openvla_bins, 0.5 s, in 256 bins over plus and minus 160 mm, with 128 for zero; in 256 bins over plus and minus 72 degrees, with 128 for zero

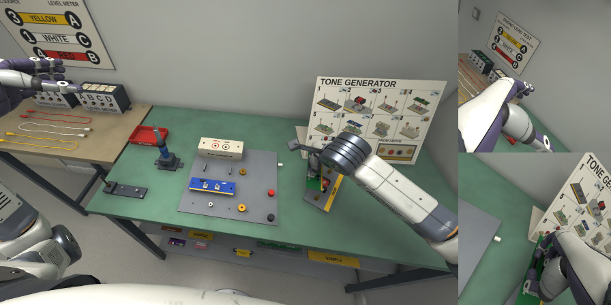R 261 48 617, 0 64 77, 31 -73 61, 12, tips 18 28 107, 18 64 108, 7 45 62, -10 43 56, -22 42 51. L -335 -156 392, 67 -29 68, 69 59 -42, 96, tips 15 12 123, 21 -106 124, 4 -106 125, -13 -107 122, -28 -104 102. Base. Camera 1446, 0 -65 -76

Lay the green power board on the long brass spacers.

166 136 131 128 145 149 0 128 128 128 128 128 128 128 128 128 128 128 128 128 128 128 128 128 128 128 128 128 255 128 128 128 128 128 128 128 128 128 128 128 128 128 128 128 128 128 128
